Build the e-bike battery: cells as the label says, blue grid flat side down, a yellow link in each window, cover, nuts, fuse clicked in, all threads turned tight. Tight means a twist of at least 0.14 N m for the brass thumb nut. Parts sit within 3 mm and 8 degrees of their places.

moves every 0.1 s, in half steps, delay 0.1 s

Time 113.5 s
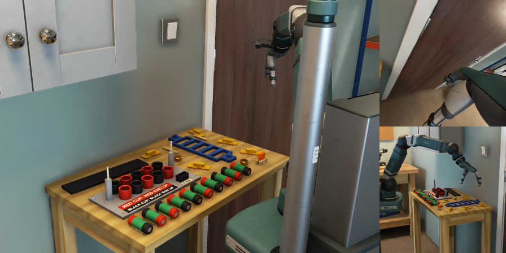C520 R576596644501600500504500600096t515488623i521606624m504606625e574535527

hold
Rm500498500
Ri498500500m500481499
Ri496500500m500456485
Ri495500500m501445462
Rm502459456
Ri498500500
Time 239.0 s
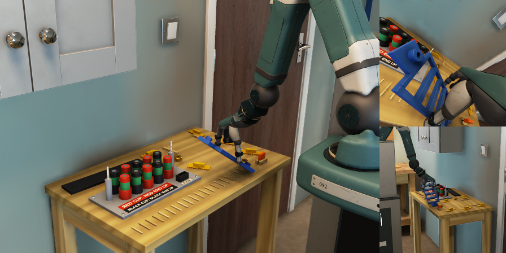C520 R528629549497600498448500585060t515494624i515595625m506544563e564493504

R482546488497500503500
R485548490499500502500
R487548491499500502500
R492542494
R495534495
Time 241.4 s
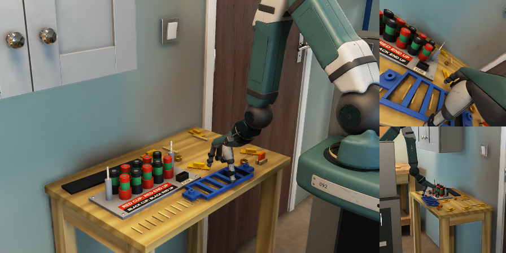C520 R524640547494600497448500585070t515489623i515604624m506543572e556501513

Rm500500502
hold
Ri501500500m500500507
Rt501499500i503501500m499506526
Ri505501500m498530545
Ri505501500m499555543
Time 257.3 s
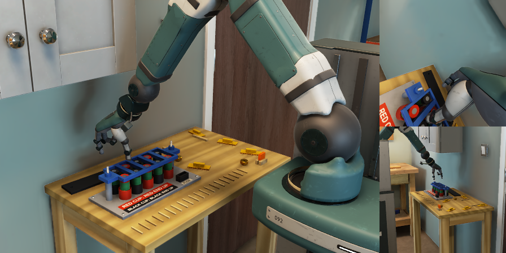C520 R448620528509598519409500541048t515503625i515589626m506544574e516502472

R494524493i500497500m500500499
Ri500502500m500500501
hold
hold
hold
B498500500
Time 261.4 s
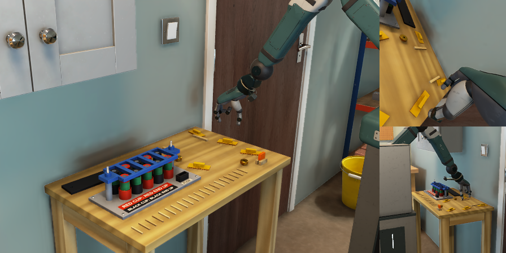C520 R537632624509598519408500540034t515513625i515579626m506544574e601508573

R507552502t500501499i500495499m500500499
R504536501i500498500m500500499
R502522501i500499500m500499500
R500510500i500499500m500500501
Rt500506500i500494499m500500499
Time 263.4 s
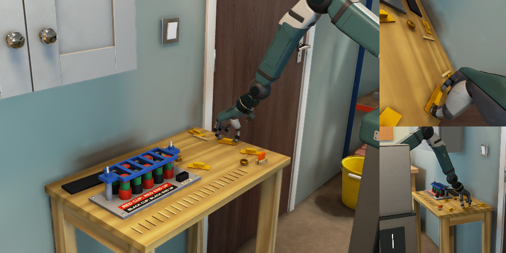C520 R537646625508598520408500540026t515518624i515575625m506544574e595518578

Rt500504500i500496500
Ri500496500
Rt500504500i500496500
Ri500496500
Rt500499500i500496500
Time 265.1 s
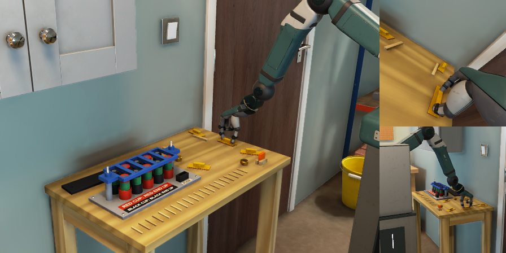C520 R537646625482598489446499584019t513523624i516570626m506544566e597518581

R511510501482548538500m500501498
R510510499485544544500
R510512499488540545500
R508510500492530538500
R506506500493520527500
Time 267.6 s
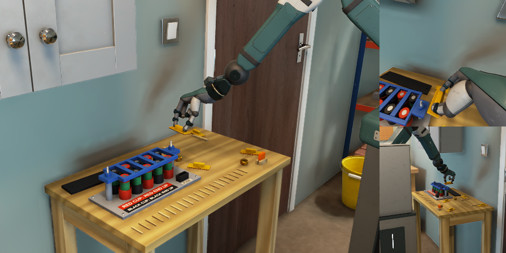C520 R490615569463587467434500575019t515523624i515570625m506544565e589508549

R449526438503484497500
R471546463503490497500
R487550483502494499500
R496536493t500505499i500495499
R499520498500500500500t500504499m500500501
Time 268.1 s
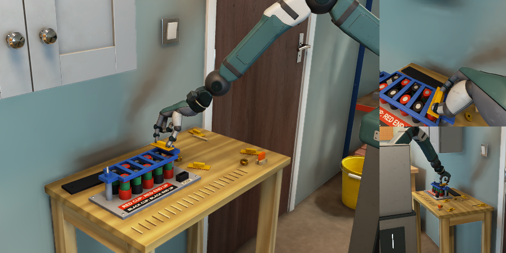C520 R481623557469589466426500567019t515523624i515570625m506544565e582516547

Ri501496499m500500502
hold
Rm500500502
hold
hold
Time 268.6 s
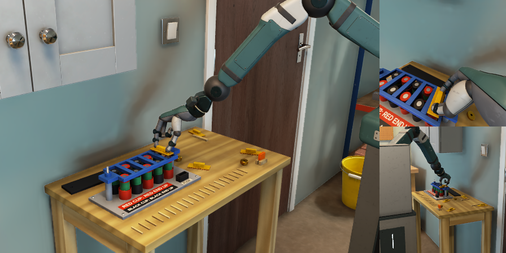C520 R481625557469589466426500567019t515523624i515570625m506544568e581516547

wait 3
R505502503493508504500
R507504504487514506500
R505508505489514505500
R503510503493508504500
R500512500
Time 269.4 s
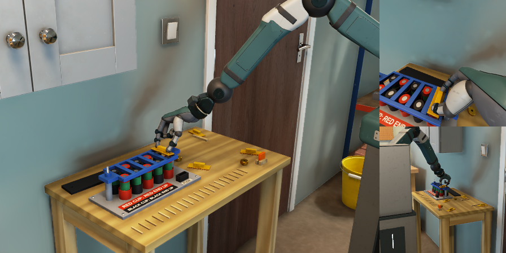C520 R482626558463585463432503573019t515523624i515570625m506544568e581517547

R498510499500500500500
hold
hold
R502502499
hold
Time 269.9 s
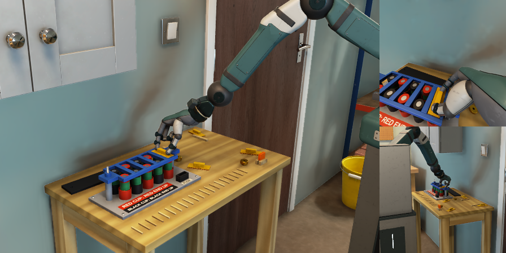C520 R482627558463585462432503573020t515522624i516570625m506544568e580518547

hold
hold
R499502498t500502500i500498500
Rt499500500i499500500
Rt500498500i500502500
Rt500497500i500503500
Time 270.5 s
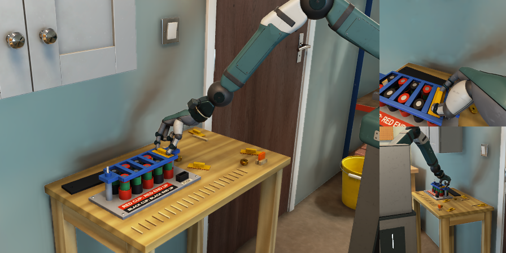C520 R482627558463585462432503573021t515522624i515570625m506544568e580518547

Ri500503500
hold
Ri500502500
Ri500502500
R500490500
R500472500i500502500
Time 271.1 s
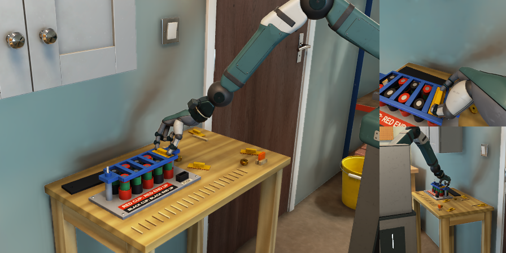C520 R482627558463585462432503573024t515519624i516573625m506544568e581517547

R501456502506496498500m500500502
R505448503513488494500m500499504
R518458512520480490500t500497500i499503500m500499505
R540476524527474486500
R564490536534470482500m500500503
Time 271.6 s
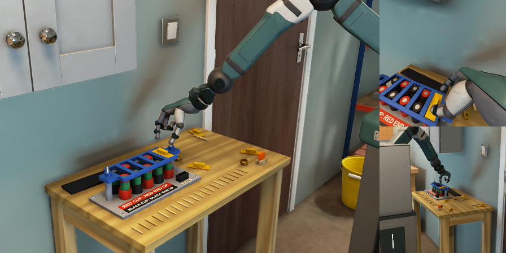C520 R485618560471590468425499566027t515518624i515576625m506543572e587510547

R580496546540464478500
R585502551540462478500
R580512548538462479500
R565534538530466481500
R540564524521476486500
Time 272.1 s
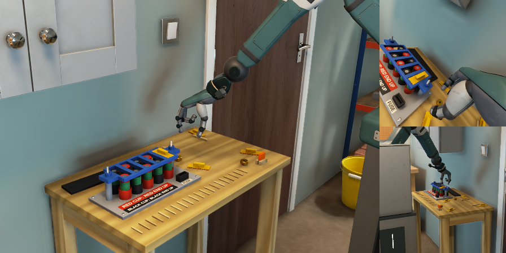C520 R506619572494600494408496538029t515516624i515577625m506543574e594503551

R518582512512484490500
R505588505507490494500
R502572501503494497500
R500550500
R500526500502498499500
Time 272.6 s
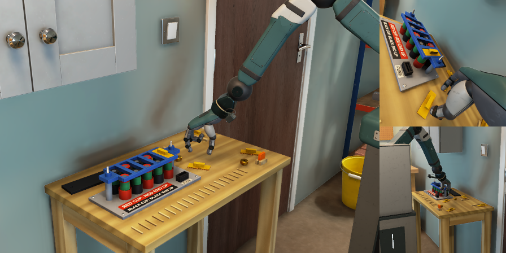C520 R510638574501600502404500527029t515516624i515577625m506543574e585513554

R500510500
R500502500500500500500
hold
hold
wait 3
R499516498
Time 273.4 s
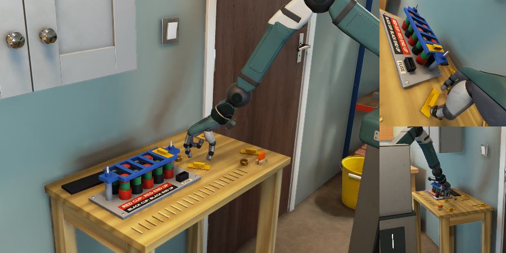C520 R509640574501600503404500527029t515516624i515577625m506543574e585514554

R499530498
R499532498
R500522500t500506500i500496500
R500512500
Ri500496500
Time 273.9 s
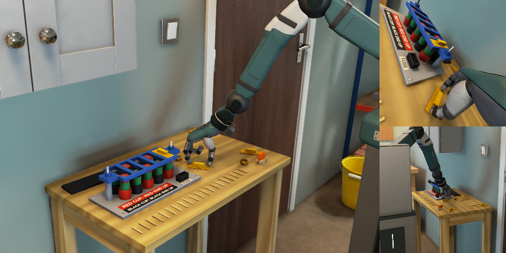C520 R509646574501600503404500526025t515519624i515575625m506543574e582518555

Rt500505500i500496500
Ri500496500
Rt501501500i500496500
Rt500501500i500499500
Rt501505499i501496499m500500498
R502502499498502501500t501507499i501495499m500500497
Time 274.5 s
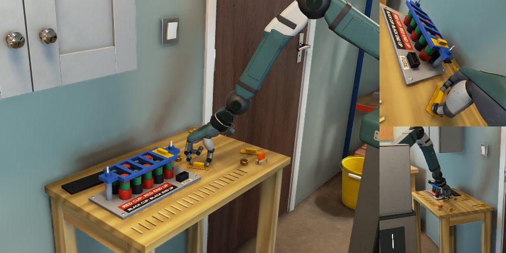C520 R509646574501600503404500526020t515522625i515571625m506543574e582518555

R502502501490514503500t501508499i501494499m500500497
R503502503479530508500t501507499m500500497
R504504505472544512500t501506499m500500497
R504504507468550518500m500500497
R506506507467550522500m500500497
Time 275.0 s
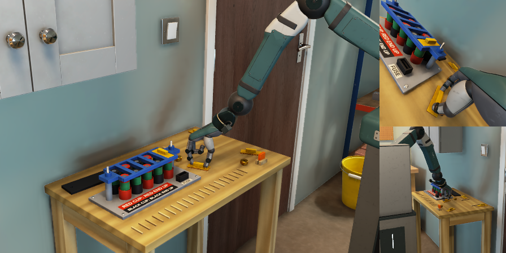C520 R509646574491599486414500552018t513524624i516571625m506543569e582518556

R508506506468550526500
R509508504467548530500t503505499m500500497
R509510504468546534500
R509512502469542538500
R509512502472538539500
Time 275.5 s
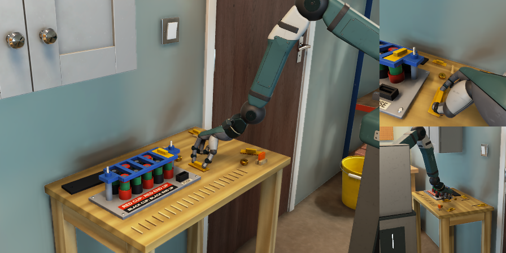C520 R510646574457585470442500582018t515525624i516572625m507544565e581521558

R507510502479528535500
R505506505485518527500
R503486503492510515500
R503460503
R501426502500500500500t500504500i500494499m500501500
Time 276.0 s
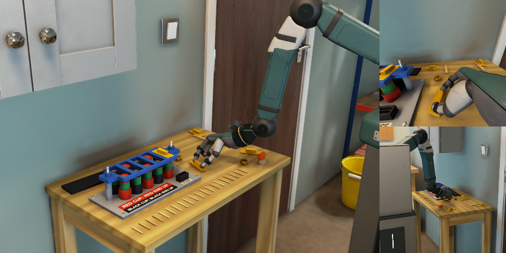C520 R510643575437571468455500589018t516524624i516571625m507543565e580523559

R500404500
R498392499501498498500
R493394496
R476414482503492497500t500506499
R455440465503488495500t500507499i501493499
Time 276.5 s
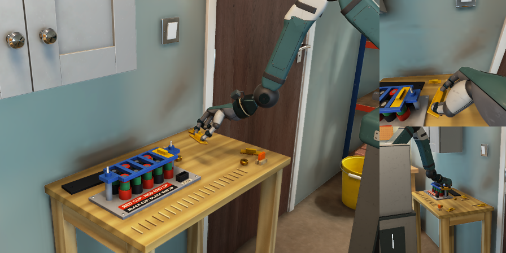C520 R509618573439572467453500588019t516523625i515571625m507544565e594504553

R429468448504482493500
R415488437504480493500
R409498430507478494500
R409500428507478494500
R407498429507478494500
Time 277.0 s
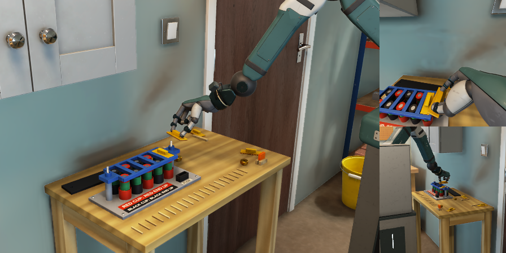C520 R488614558450577461438500578019t515524625i515570625m507544565e589507546

R407498429505480495500
R415502435505482495500
R425510442505484495500
R449530460503488497500
R473548477501494498500
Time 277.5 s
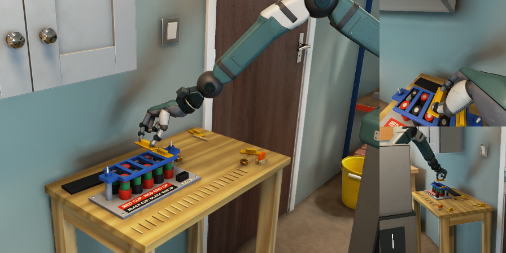C520 R469617543461582458427500568019t515524625i515570625m507544565e579518541

R490548493502498499500
R498534499502498499500
R500518500
hold
hold
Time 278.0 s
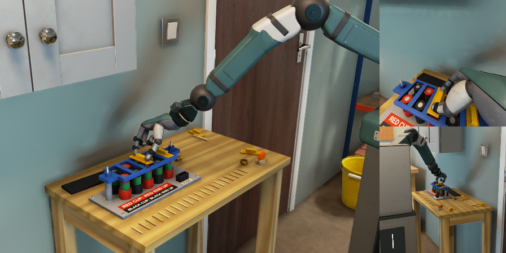C520 R467625542462583458426500567019t515524625i515570625m507544565e575524540

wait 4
R502506501498502499500
R503512503496504499500
R503514503496504499500t499507499
R500512500
hold
